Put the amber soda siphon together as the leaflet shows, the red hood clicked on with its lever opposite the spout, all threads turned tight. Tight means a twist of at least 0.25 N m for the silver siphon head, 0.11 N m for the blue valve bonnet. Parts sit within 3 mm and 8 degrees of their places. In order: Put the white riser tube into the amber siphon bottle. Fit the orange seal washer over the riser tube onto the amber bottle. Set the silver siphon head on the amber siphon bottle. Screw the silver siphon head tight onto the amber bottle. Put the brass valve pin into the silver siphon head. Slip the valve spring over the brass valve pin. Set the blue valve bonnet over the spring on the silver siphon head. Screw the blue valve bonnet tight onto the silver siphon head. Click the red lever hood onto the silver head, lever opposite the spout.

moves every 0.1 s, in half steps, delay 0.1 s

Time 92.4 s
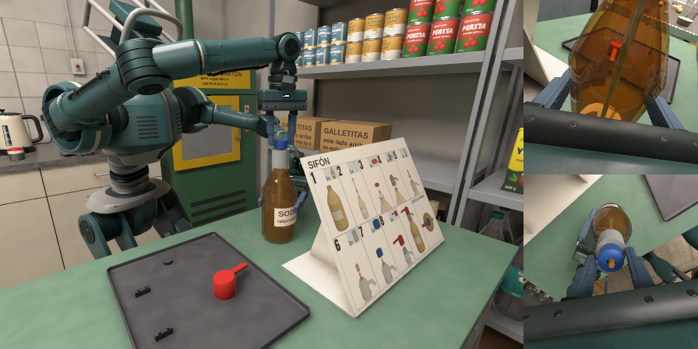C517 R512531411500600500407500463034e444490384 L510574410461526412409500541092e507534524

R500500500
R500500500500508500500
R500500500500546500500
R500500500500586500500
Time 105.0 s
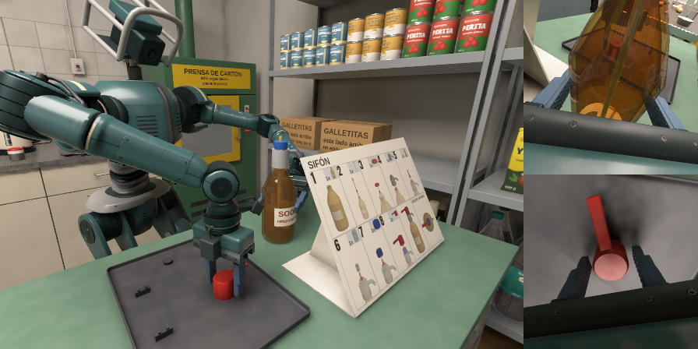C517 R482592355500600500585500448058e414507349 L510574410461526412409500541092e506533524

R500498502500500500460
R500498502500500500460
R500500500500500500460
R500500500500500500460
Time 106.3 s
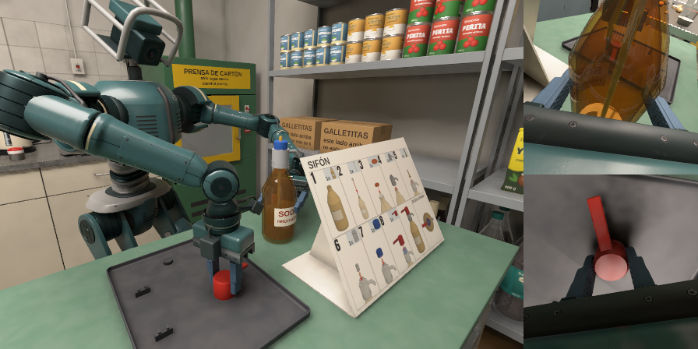C517 R482590355500600500586500449042e414506349 L510574410461526412409500541092e507533524

R506420511500472498500
R512408520498452500500
R519402531498438500500
R520410539500434500500e514462518
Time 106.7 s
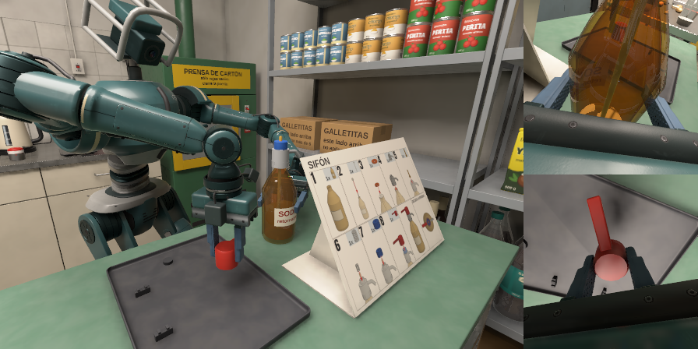C517 R484571359501600499598499478042e412498350 L510574410461526412409500541092e506533524

R523414542500432500500
R523420544500432500500
R524426546500432502500
R526428546500432500500
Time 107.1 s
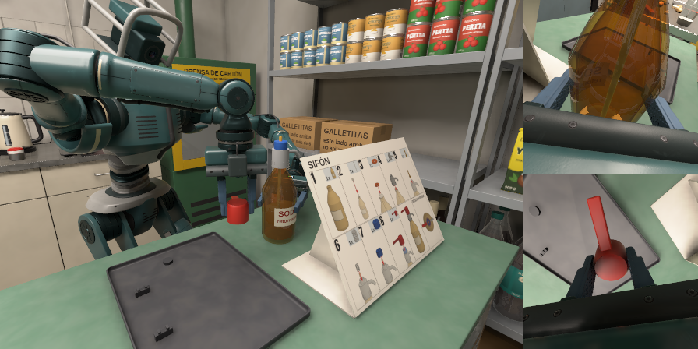C517 R489553369500600500596500530042e417492354 L510574410461526412409500541092e507534524

R526430546500432500500
R526432546500430500500
R526436546500432500500
R526436548500432500500
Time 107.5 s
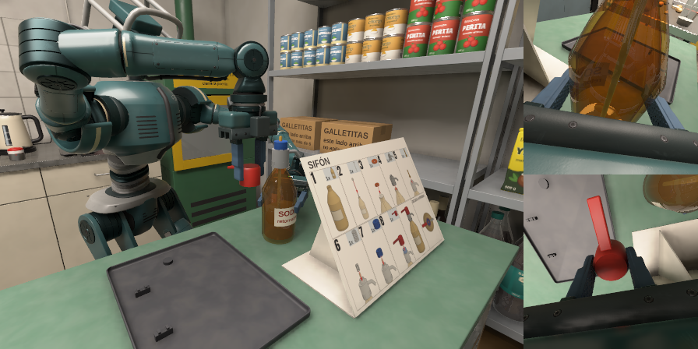C517 R495538379500600500568500573042e423487361 L510574410461526412409500541092e507534524

R526434548500432500500
R527434550500432500500
R527436552500432500500
R530436555500430500500
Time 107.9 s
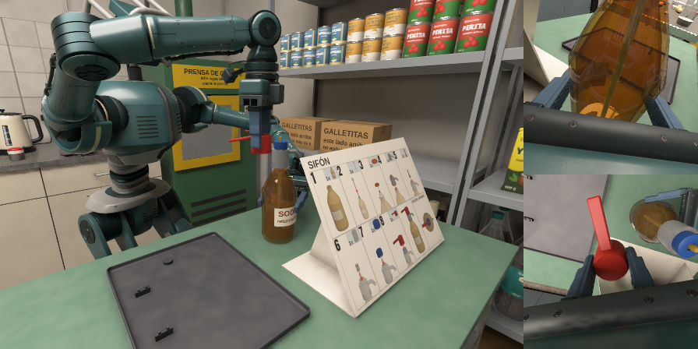C517 R501524390500600500523500597042e431483370 L510574410461526412409500541092e506534524

R532434559500432500500
R533434563500432500500
R533444563500438500500
R533458561500446500500
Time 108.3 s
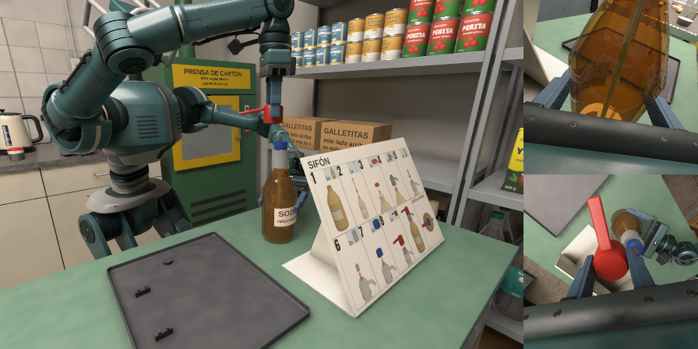C517 R508510403500600500473500596042e440480386 L510574410461526412409500541092e507534524

R527490550500456498500
R519520533500468498500
R509538516502480500500
R503540505502490500500
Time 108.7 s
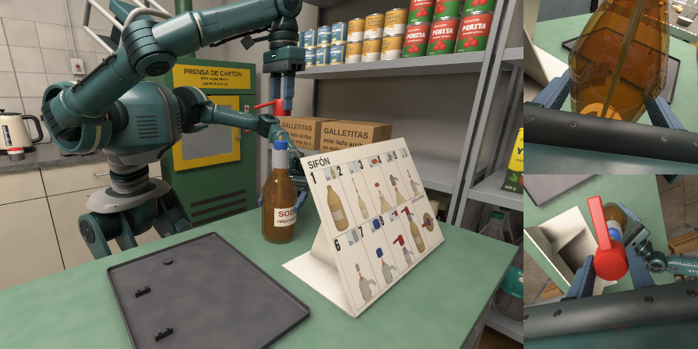C517 R512512411500600500450500587042e444482393 L510574410461526412409500541092e506534524

R500526500
hold
hold
R500500500
R500504500
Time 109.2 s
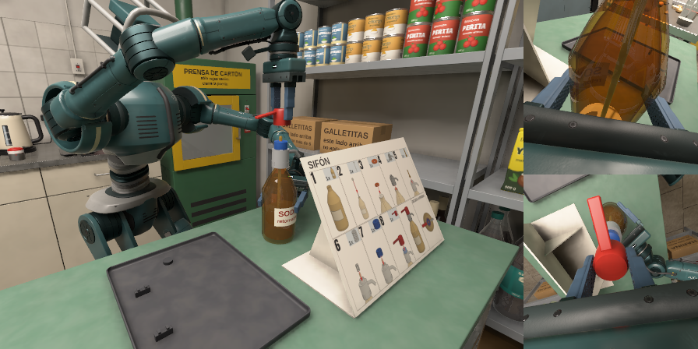C517 R512515411501600500449500586042e444483391 L510574410461526412409500541092e506534524

R498518498500498498500e495498487
R496532499
R496536499
R500538500
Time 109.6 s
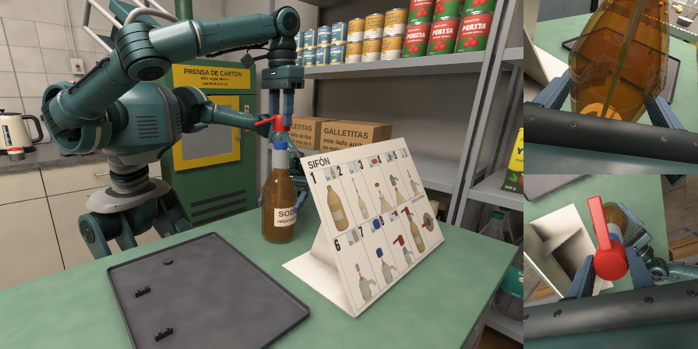C517 R512521411501600500448501585042e443484387 L510574410461526412409500541092e507534524

R500536500
R500534500
R500528500500500498500
R500524500
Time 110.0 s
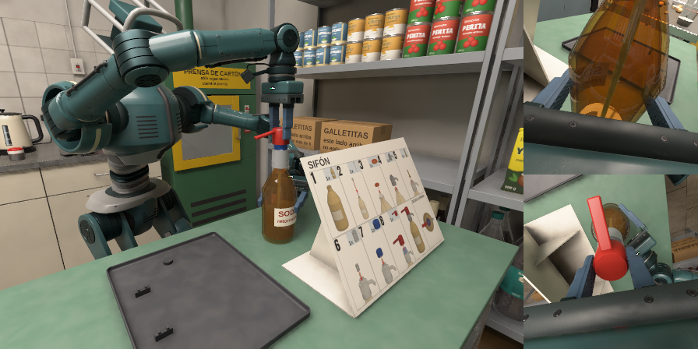C517 R512528411502600499448501585042e443487384 L510574410461526412409500541092e507534524

R500520500
R500518500
R500520500
R500526500
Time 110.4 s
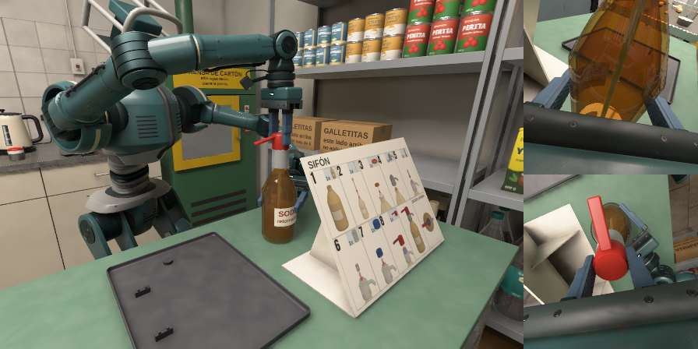C517 R512530411503600499448502585042e442488383 L510574410461526412409500541092e506534524

R500526500
R500524500
R500516500
R500506500
R500498500
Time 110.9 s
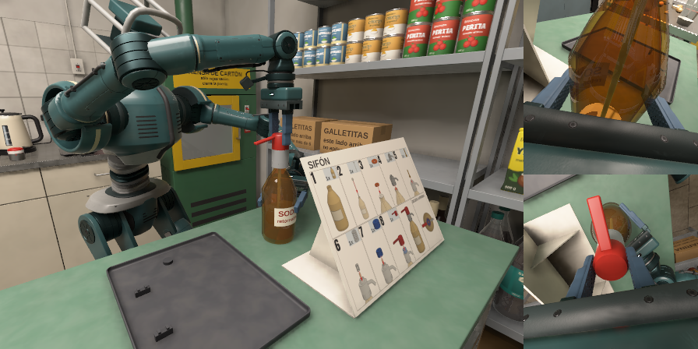C517 R512530411503600499448502585042e443488383 L510574410461526412409501541092e507534524

R498490500
R498488500
hold
hold
R498494500
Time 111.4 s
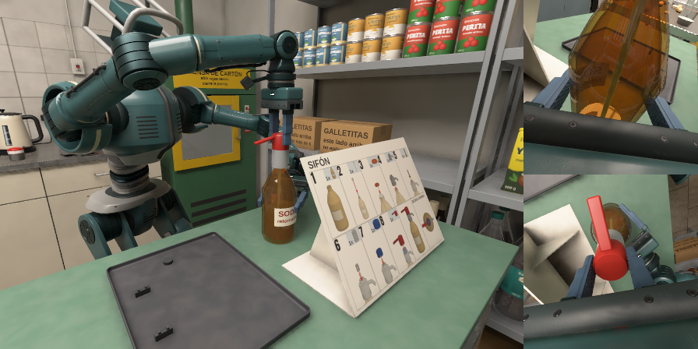C517 R512530411502600499448502585042e443488383 L510574409461526412409501541092e507533524

R498500500
hold
R498502500500500502528 L498500500500500500518
hold
hold
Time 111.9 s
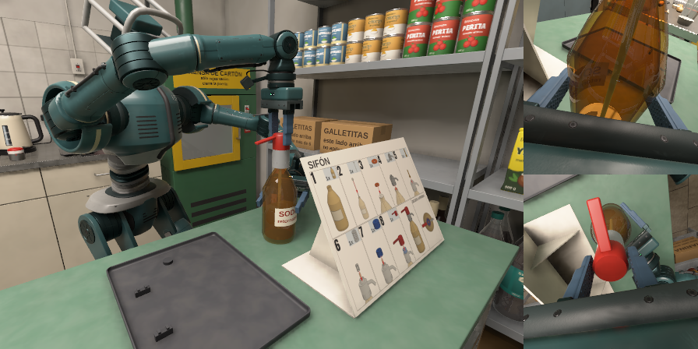C517 R512530411502600500448501585056e443488383 L510574410461526412409501541107e507533524

hold
hold
hold
R500496500500500500540 L503498504
R500474500 L511494522
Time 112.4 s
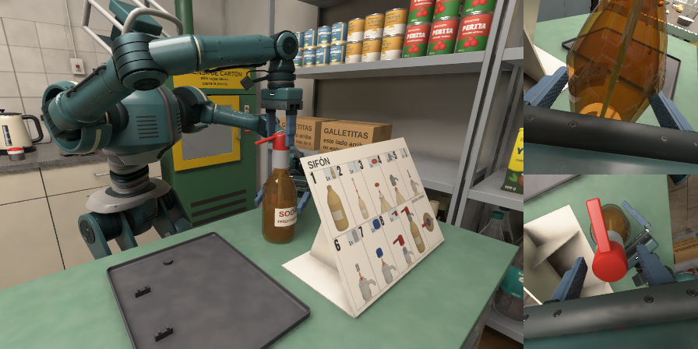C517 R512530411502600500448501585071e443488384 L510574410461526412409501541110e507533524

R500450500 L519488543
R494442501 L526482558e497480547
R486446501 L527480564e496478550
R465448501498500500500 L528482566e494478550
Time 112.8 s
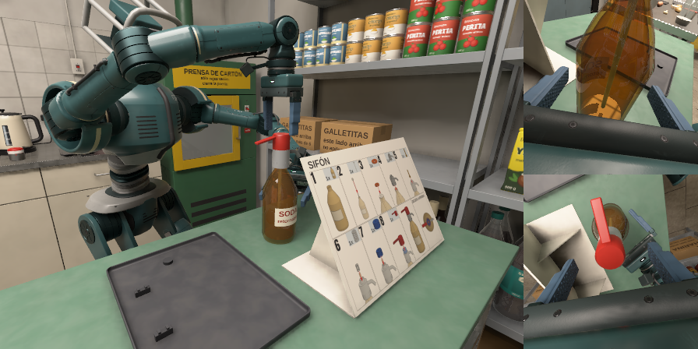C517 R511520411502600500448501585107e442483386 L515571419461526412409501540110e506530533

R447450501 L528482566
R449458500 L523484554
R461468500 L518488539
R480484500 L510494520
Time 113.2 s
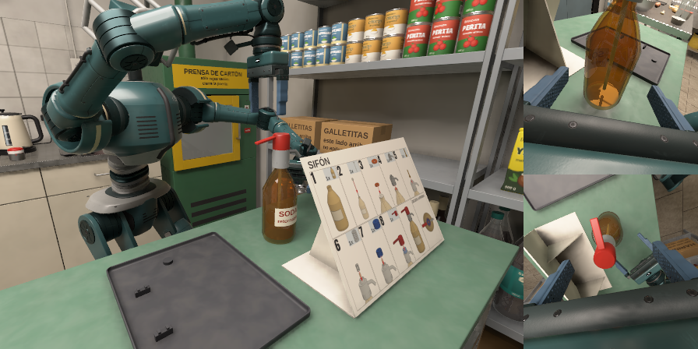C517 R501510411502600499448502585110e435478381 L520567432461526412409501541110e505527542

hold
hold
hold
hold
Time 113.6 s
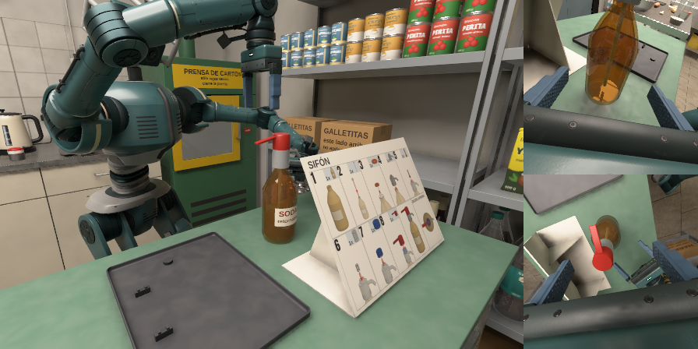C517 R499509411502600499448502585110e435477381 L521567434461526412409501541110e504527542

hold
hold
hold
hold
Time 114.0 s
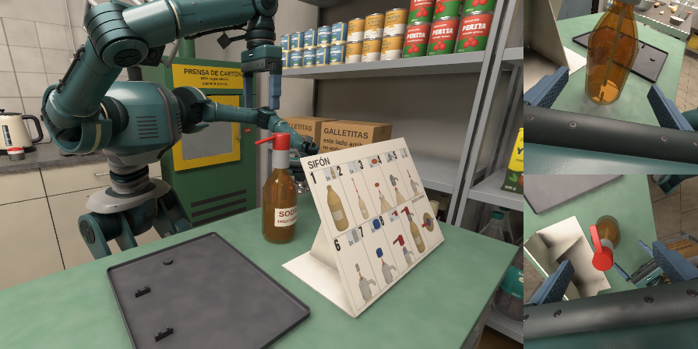C517 R499509411502600499448502585110e435477381 L521567434461526412409501541110e504527542

hold
hold
hold
hold
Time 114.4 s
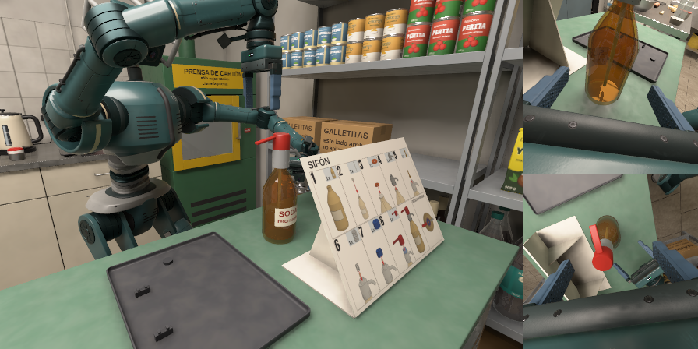C517 R499509411502600499448502585110e435477381 L521567434461526412409501541110e504527542

done
